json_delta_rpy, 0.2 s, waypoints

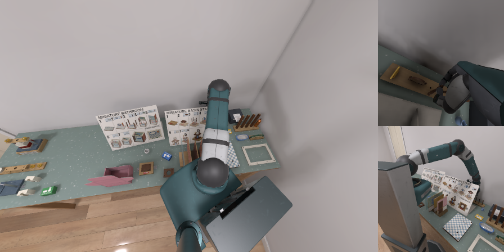R 532 -393 75, -25 22 -94, 71 -62 -34, 0, tips 18 36 106, 19 55 108, 6 45 64. Base. Head -32 56. Camera 1 134 948, 47 -30 -83, -53 -85 0

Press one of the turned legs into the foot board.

{"arm": {"position": {"x": -0.8, "y": 0.5, "z": 37.9}, "rotation": {"roll": 0.1, "pitch": -0.1, "yaw": 0.0}, "thumb": {"thumb_x": 1.0, "thumb_y": 6.6, "thumb_z": -3.0}, "index": {"index_x": 1.1, "index_y": -6.1, "index_z": -3.4}, "middle": {"middle_x": 0.0, "middle_y": 0.1, "middle_z": 0.0}}, "base": {"forward": 0.2, "left": 0.0, "turn_left": 0.0}}
